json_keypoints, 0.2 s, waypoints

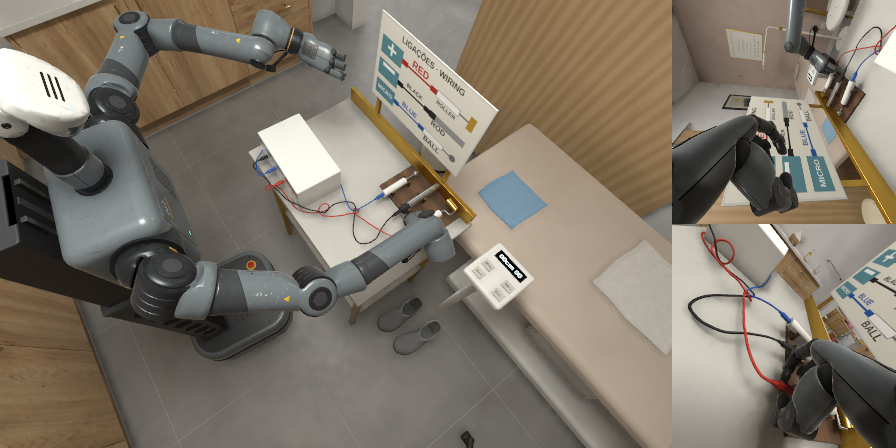R 704 -242 827, 18 3 -98, 20 98 7, 7, tips 18 30 107, 25 62 109, 6 44 67, -13 42 60. L 675 215 1118, 74 7 -67, -27 94 -21, 14, tips 18 -25 107, 26 -67 109, 6 -43 75, -13 -40 67. Base. Camera 292 -487 1827, 19 35 -92, 88 -47 0
{"right": {"points": [682.1, -245.4, 944.8, 700.9, -254.9, 825.9, 706.4, -228.4, 827.7], "thumb": [17.9, 29.5, 106.7], "index": [25.4, 62.3, 108.6], "middle": [5.6, 44.0, 67.2], "ring": [-13.4, 41.6, 60.0]}, "left": {"points": [586.3, 207.4, 1198.2, 670.6, 231.1, 1114.4, 679.6, 199.6, 1121.3], "thumb": [17.6, -25.2, 107.4], "index": [25.8, -67.1, 108.8], "middle": [5.6, -43.4, 75.2], "ring": [-13.1, -39.8, 66.5]}, "base": [0.0, 0.0, 0.000]}

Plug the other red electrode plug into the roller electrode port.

{"right": {"points": [674.6, -248.0, 943.9, 693.4, -257.2, 825.0, 698.8, -231.3, 826.9], "thumb": [17.8, 29.8, 107.6], "index": [25.0, 62.0, 108.6], "middle": [5.6, 43.4, 73.6], "ring": [-13.4, 40.1, 65.9]}, "left": {"points": [586.3, 207.5, 1198.1, 670.5, 231.4, 1114.3, 679.6, 199.5, 1121.3], "thumb": [17.7, -25.3, 107.4], "index": [26.4, -67.2, 108.6], "middle": [5.6, -43.6, 74.5], "ring": [-13.4, -40.0, 66.2]}}
